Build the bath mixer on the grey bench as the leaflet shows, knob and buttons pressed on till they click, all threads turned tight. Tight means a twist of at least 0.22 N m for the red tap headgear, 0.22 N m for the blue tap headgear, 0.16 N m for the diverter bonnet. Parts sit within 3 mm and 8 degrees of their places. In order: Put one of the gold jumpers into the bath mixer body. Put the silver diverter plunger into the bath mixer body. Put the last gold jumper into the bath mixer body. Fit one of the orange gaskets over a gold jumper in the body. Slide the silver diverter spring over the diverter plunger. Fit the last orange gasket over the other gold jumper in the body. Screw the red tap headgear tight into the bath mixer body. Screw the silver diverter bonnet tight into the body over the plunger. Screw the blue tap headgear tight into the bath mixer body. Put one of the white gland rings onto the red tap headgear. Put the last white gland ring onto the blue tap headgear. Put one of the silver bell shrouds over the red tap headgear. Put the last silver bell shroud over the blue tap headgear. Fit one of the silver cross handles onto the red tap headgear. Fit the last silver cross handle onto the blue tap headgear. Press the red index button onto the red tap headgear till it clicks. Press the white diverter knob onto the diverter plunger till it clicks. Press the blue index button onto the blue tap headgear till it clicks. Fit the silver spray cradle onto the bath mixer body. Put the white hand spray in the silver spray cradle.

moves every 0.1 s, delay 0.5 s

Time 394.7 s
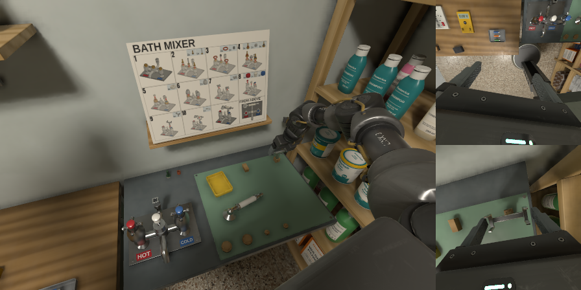C543 R571675421491596528595500531095e585573350 L398559274500600500600500508110e375483215 E473543

R500500500
hold
hold
hold
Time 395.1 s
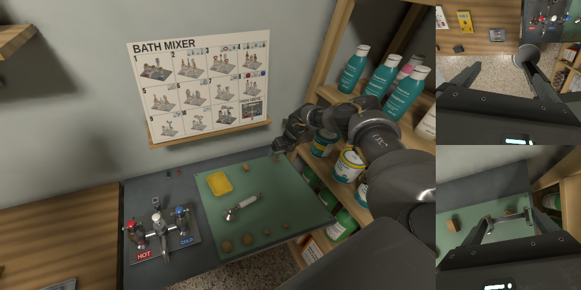C543 R571675422491596528595500531094e585573350 L398559274500600500600500508110e375483215 E473543

R501487498
R503475492
R509477475e537471488
R515487453e549476479
R512490445
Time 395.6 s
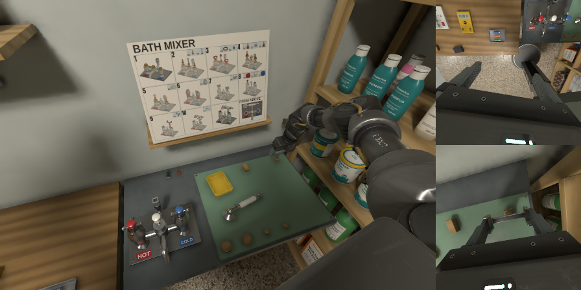C543 R571675422491596528595500531080e585573350 L398559274500600500600500508110e375483215 E473543

R505491446
R487491451
R470490458
R456489467
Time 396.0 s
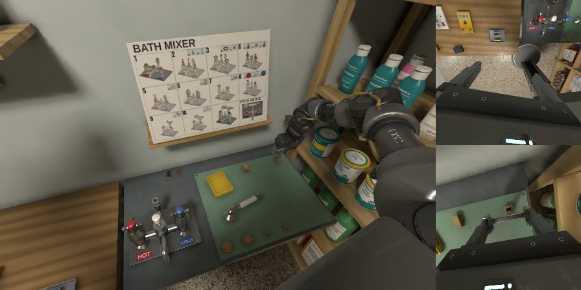C544 R575667411491595528595499531080e600563345 L398559274500600500600500508110e375483215 E473543

R450490474e485497512
R447491479e475496519
R447491482
R446491482
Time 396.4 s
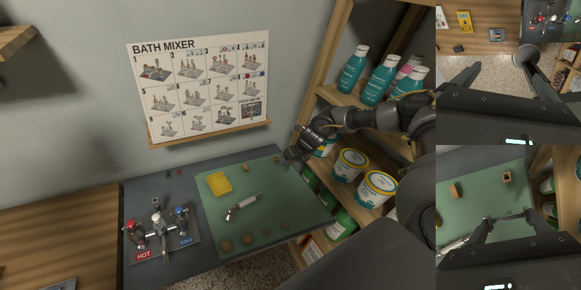C543 R572664393491595529595500531080e613559337 L398559274500600500600500508110e374483215 E473543

R446491483
R446490483
R446490483e451496520
R446491483e448494519
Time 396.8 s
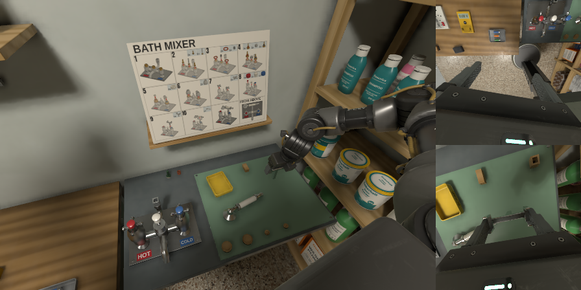C543 R552659381491595528595500531080e604558343 L398559274500600500600500508110e375483215 E473543

R446490483
R447490483
R446490483
R447491483
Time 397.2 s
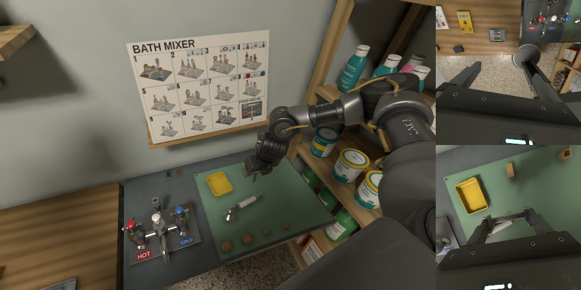C544 R529655374491596528595500531080e586558352 L398559274500600500600500508110e375483215 E473543

R447491483e443494501
R447490484e443492497
R447490483
R446491482
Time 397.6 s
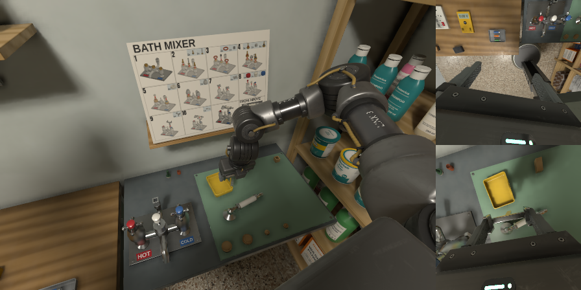C543 R505651366491596528595500531080e562556357 L398559274500600500600500508110e375483215 E473543

R447491483e443488486
R447490483501499501500e444483482
R448489484
R451491484
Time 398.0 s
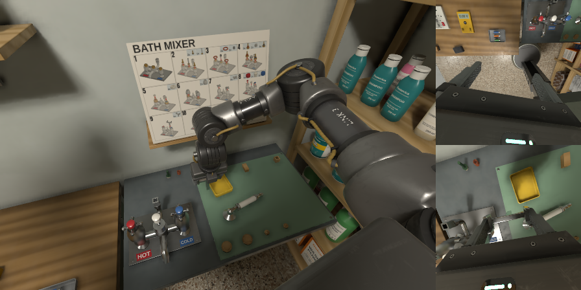C543 R483647359491596528595500531080e537553356 L398559274500600500600500508110e375483215 E473543

R457493486500500500500
R470501490
R483507494
R493506498
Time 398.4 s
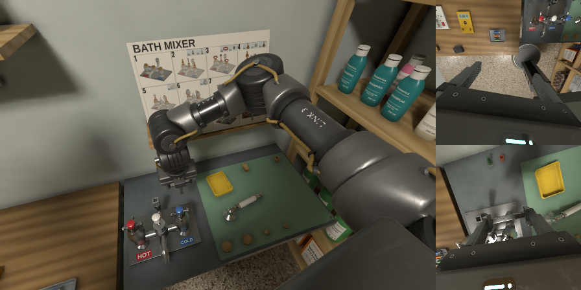C543 R460643351490595529595500532080e514549349 L398559274500600500600500508110e375483215 E473543

hold
R501500500
hold
hold
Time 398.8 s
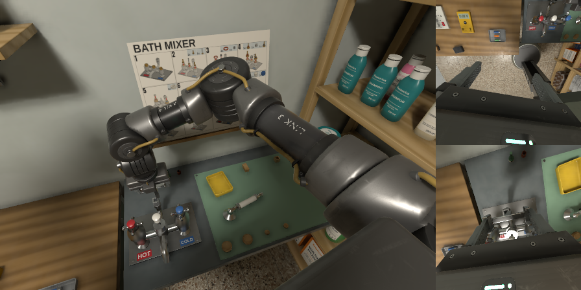C543 R444642346491595528595500532080e502551342 L398559274500600500600500508110e375483215 E473543

hold
hold
hold
hold
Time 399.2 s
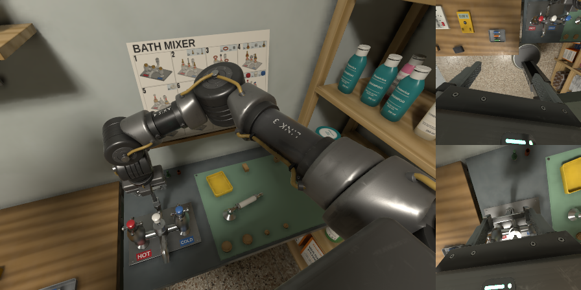C544 R442643346490595528595500532080e501551341 L398559274500600500600500508110e375483215 E473543

hold
hold
hold
R500501500
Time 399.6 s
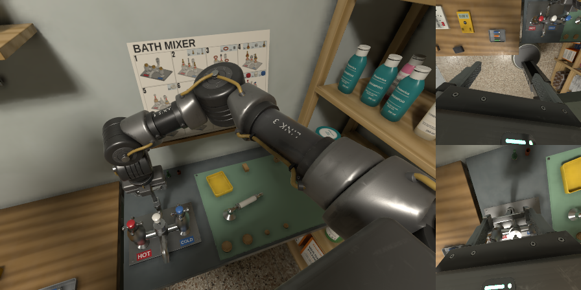C543 R442643346491595528595500532080e501551341 L398559274500600500600500508110e375483215 E473543

R500503501
R501504501
R501505501
R500505500
R500505500
R500505500
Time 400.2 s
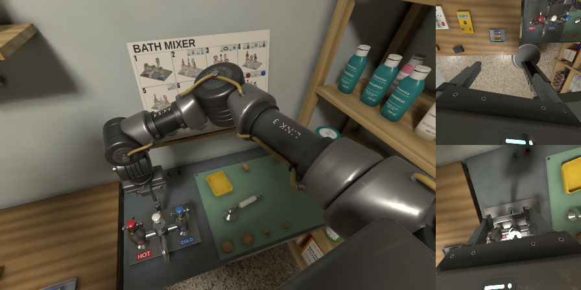C543 R442644346491595528595500532080e501551341 L398559274500600500600500508110e375483215 E473543

R500505500
R500505500
R500505500
R500505500
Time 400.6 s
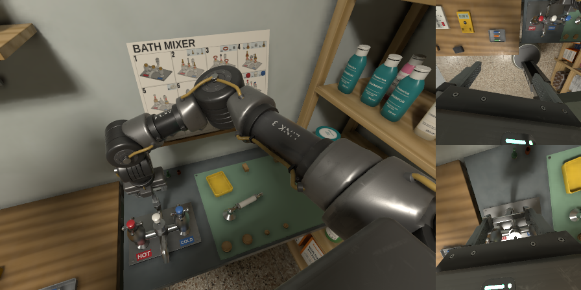C543 R442646346491595528595500532080e501553341 L398559274500600500600500508110e375483215 E473543

R500505500
R500505500
R500505500
R500504500
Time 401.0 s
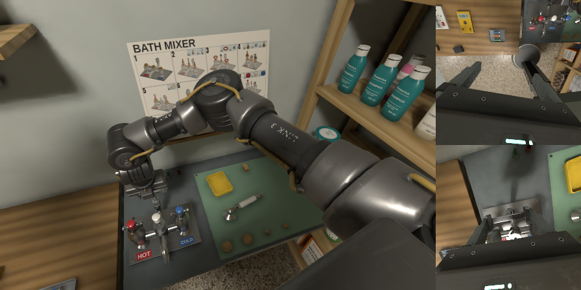C543 R442648346491595528595500532080e501555341 L398559274500600500600500508110e375483215 E473543

hold
hold
hold
R500500500
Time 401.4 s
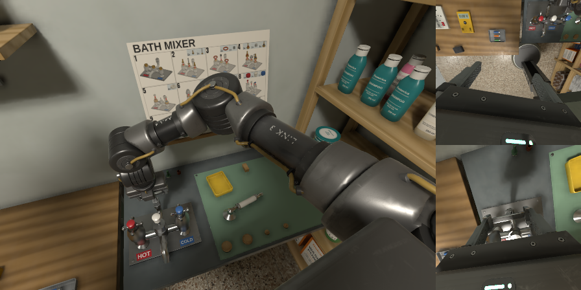C543 R442651346491595528595500532080e500556341 L398559274500600500600500508110e375483215 E473543

hold
hold
hold
R500500500500500500514
hold
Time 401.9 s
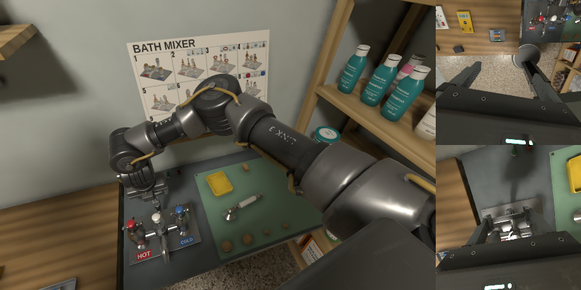C543 R442651346491595529595500532080e500557341 L398559274500600500600500508110e375483215 E473543

hold
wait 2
R503493492
R507484482
R513475473e501473501 Le500500500
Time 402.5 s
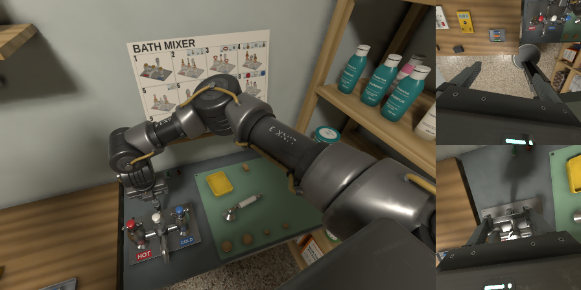C543 R442651346491595529595500532088e500557341 L398559274500600500600500508110e375483215 E473543

R520470467e500456498
R530477473498505499500e504463500
R539488485497512499460e512477505
R544501500495520499460e521493512
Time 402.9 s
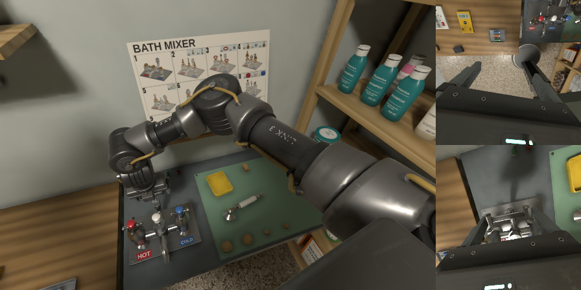C544 R443648342491595528595500532094e501554341 L398559274500600500600500508110e375483215 E473543

R547511511494525499460e530505518
R549517517493526499500e537512521
R550519518494525500463e542515521
R549519518494524501500e546515519
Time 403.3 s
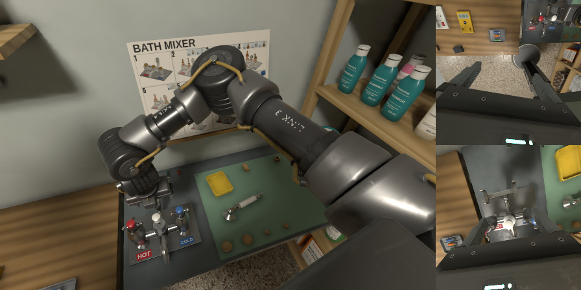C543 R453639333492596528596500527094e503541342 L398559274500600500600500508110e375483215 E473543

R549520518494524501500
R549519518495524501500
R549519518495523502500
R548519519495523503500
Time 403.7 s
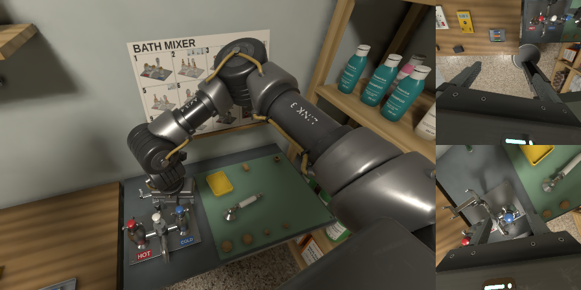C544 R476644338502598520599500487054e518544350 L398559274500600500600500508110e375483215 E473543

R548520520496524503500
R546519519496524503500e553512499
R544518517496524504500e552510496 Le499499501
R536519514497520504500e541510495
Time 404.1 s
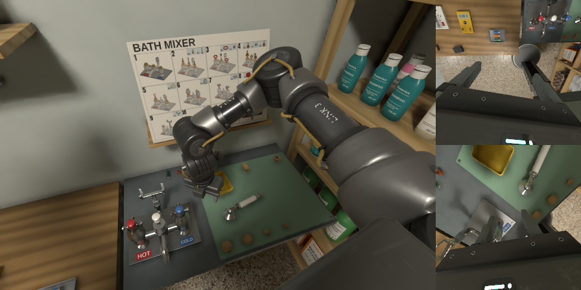C543 R494651345505599511590500457050e541551357 L398558274500600500600500508110e375483215 E473543

R527521510498514502500e528513495
R516520508499507501500
R508522504
R503516501
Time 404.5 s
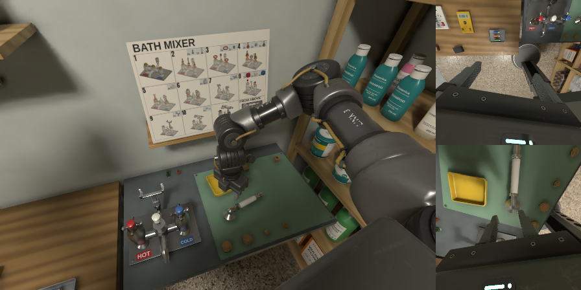C544 R514661354503600503569500428043e565558357 L398560274500600500600500508110e375484215 E473543

R500506500501500500500
hold
hold
hold
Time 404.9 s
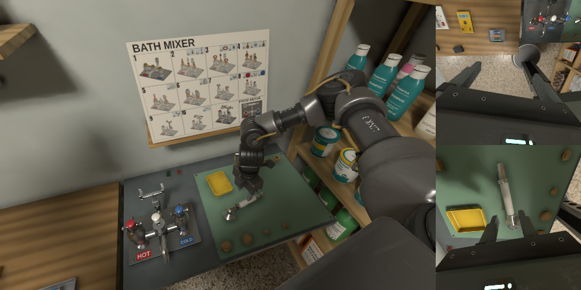C543 R524669358500600499555499417043e572563355 L398558274500600500600500508110e375483215 E473543

R500499500
hold
hold
hold
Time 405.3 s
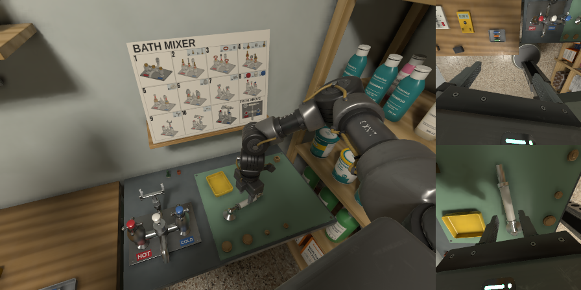C543 R525672358500600500555500417043e573564355 L398559274500600500600500508110e375483215 E473543

R501510500
R501520500
R501524500
R500522501
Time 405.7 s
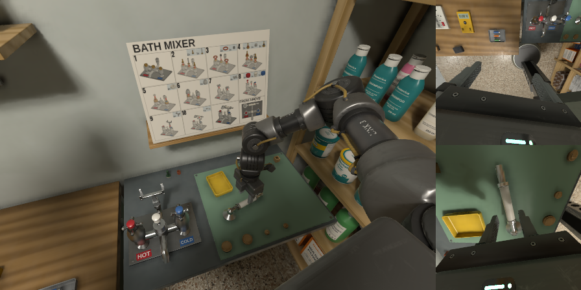C543 R525672358500600500555500417043e573564355 L398558274500600500600500508110e375483215 E473543

R500519500
R500514500
R501508500
hold
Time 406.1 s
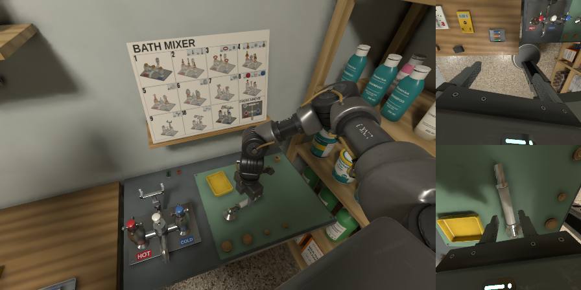C543 R525678358500600500555500417043e571568355 L398558274500600500600500508110e375483215 E473543

R500500499
R500500499500500500469
R500500500
hold
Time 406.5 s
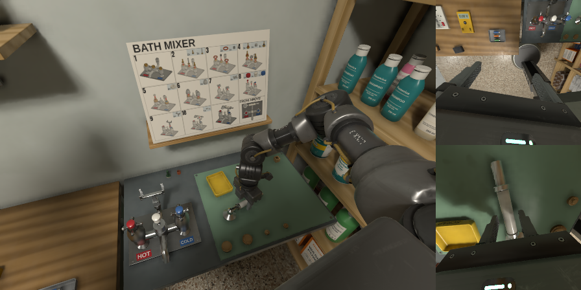C543 R526685358500600500555500417043e570573354 L398558274500600500600500508110e375483215 E473543

hold
hold
hold
hold
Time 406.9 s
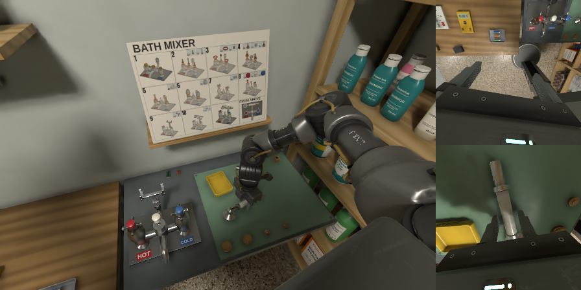C543 R525685358500600500555500417026e570573354 L398558274500600500600500508110e375483215 E473543

hold
R500486500
R499470500e507478503
R496457499e507469504
R492449497e504466504
R486446496e501468503
R480448494e491469504
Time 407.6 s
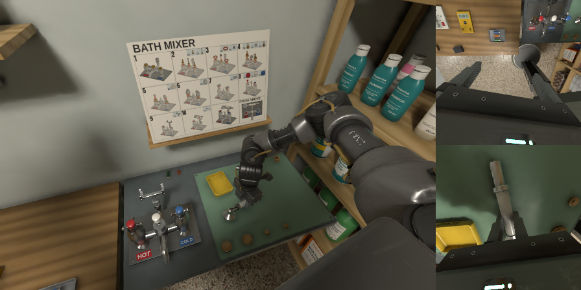C544 R525681358500600500555500417021e570572354 L398558274500600500600500508110e375483215 E473543

R472453493500501499500e479471504
R466460491501502499500e470474504
R459465490502504498500
R456473487503506496500
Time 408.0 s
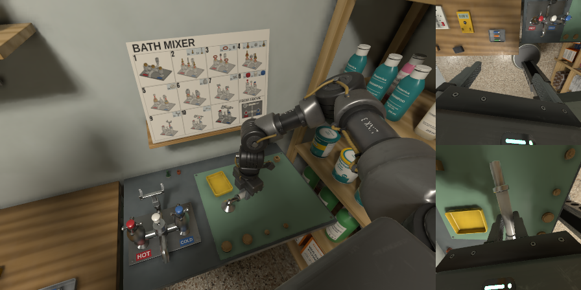C543 R521660357500600500555500417021e572559356 L398558274500600500600500508110e375483215 E473543

R452478487504507496500e441485498
R450483487503506497500e438479493
R449486487502505498500e438480488
R448487486503504498500e439482484
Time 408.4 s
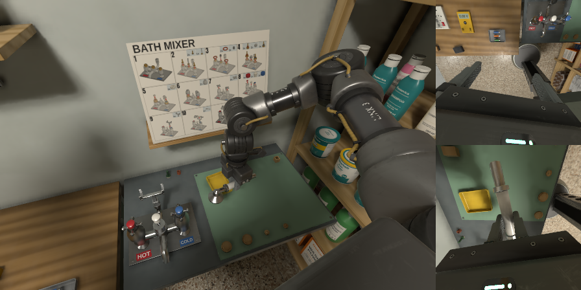C544 R506644353503600503551501414021e560547357 L398559274500600500600500508110e375483215 E473543

R450488486503504498500e440485479
R449487486502505498500e443488476
R449488486502505498500e447494474
R449489486502504497500e446493468
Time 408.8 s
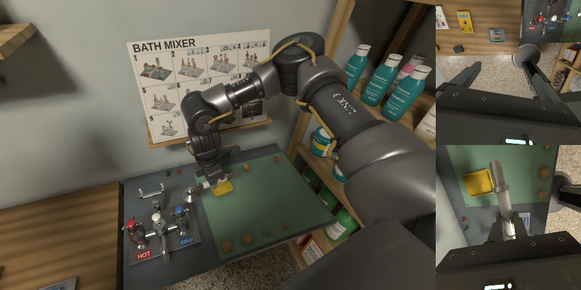C543 R487638348507600506544502410021e534539355 L398559274500600500600500508110e375483215 E473543

R451493490503505497500e446494463
R453497495503505497500e448503461
R461508504502503498500e460516469
R470519512501501500500e471528478
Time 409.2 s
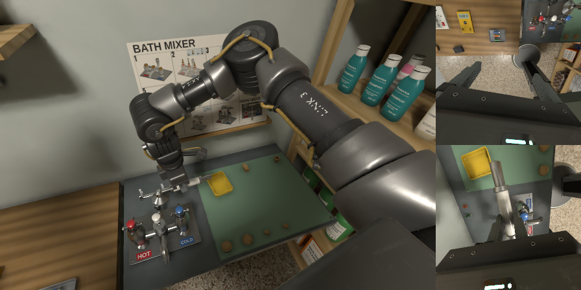C543 R465633342512599509538504408021e509535345 L398559274500600500600500508110e375483215 E473543

R482522517
R492519516
R498511510
hold
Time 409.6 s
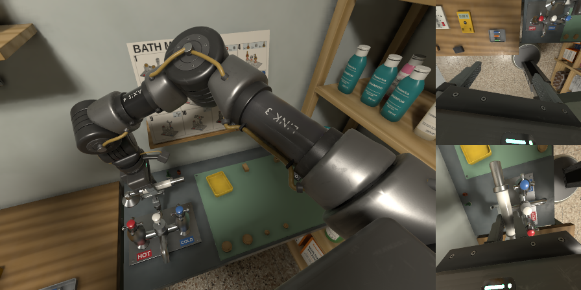C543 R446633340518598511532505406021e488536329 L398559274500600500600500508110e375483215 E473543

R501499500
hold
hold
hold
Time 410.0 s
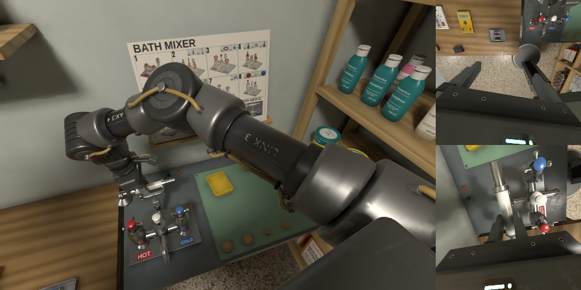C544 R440640345517598511532505405021e483545324 L398559274500600500600500508110e375483214 E473543

hold
hold
hold
hold
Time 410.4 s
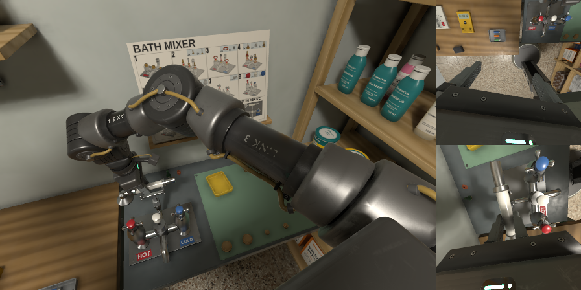C543 R440640345517598512532506406021e483545325 L398559274500600500600500508110e375483215 E473543

hold
hold
hold
R501501500501500500500
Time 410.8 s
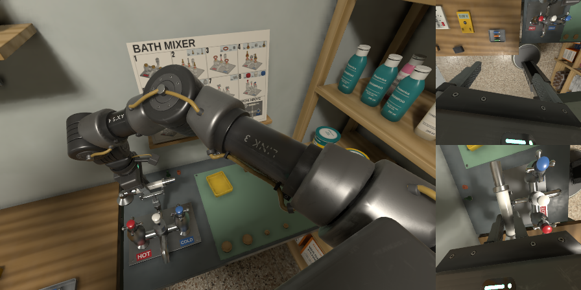C543 R440640345517598512532506405021e483545325 L398559274500600500600500508110e375483215 E473543

R502503500502500500500
R502504499
R501504499
R500504500
R500505500
R500505500
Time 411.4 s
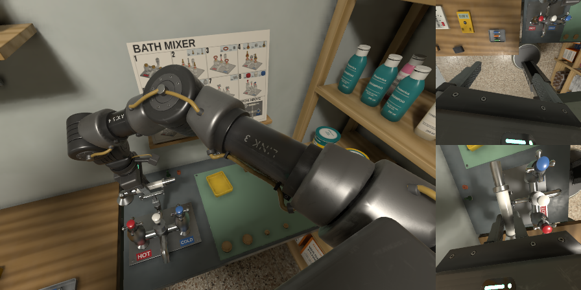C544 R440641345517598512532507406021e483546325 L398559274500600500600500508110e375483215 E473543

R501504500
R502504499
R503504499
R503503499
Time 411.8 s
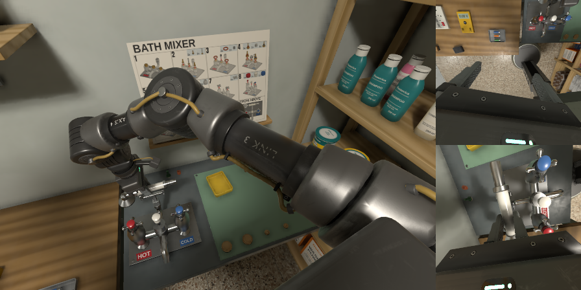C543 R440644345517598513532507406021e483548325 L398559274500600500600500508110e375483215 E473543

R501502500
R500502500
R499501500
R498501499
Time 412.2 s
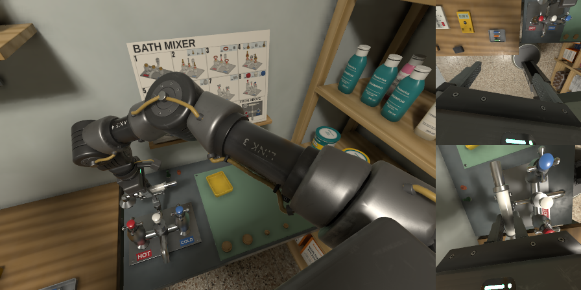C543 R441646345517598513532507406021e483549325 L398559274500600500600500508110e375483215 E473543

hold
R499500500
hold
hold
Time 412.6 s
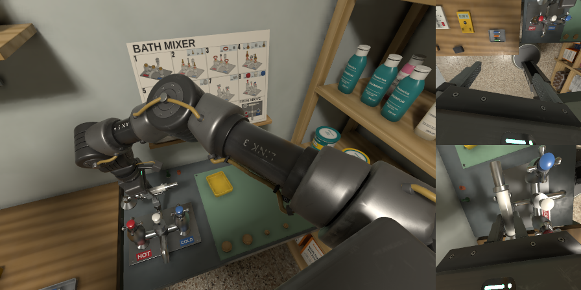C543 R441647345516598513532507406021e483550325 L398559274500600500600500508110e375483215 E473543

hold
R500500500500500500515
hold
hold
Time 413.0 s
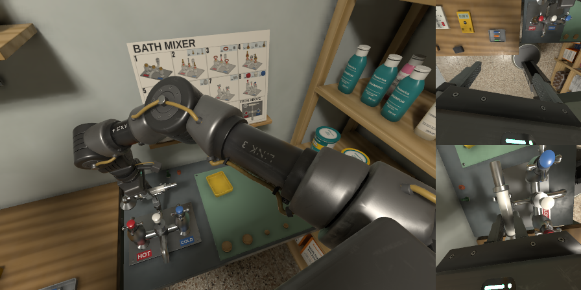C543 R440647345517598513532507406021e482550324 L398559274500600500600500508110e375483215 E473543

hold
R501493498
R502482494
R508471491500500501500
R517464487499500502500
